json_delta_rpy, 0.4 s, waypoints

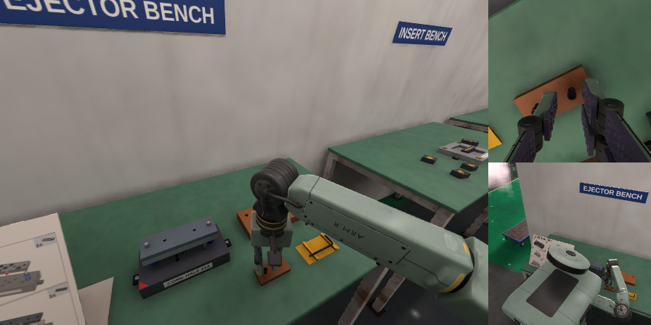R 493 -154 55, 0 0 -100, 30 95 0, 24. Base. Camera 243 -25 496, 84 -24 -49, -27 -96 0

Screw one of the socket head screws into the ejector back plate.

{"arm": {"position": {"x": 0.4, "y": 0.9, "z": -14.0}, "grip": 0.00}, "base": {"forward": 0.1, "left": 0.1, "turn_left": 0.0}}
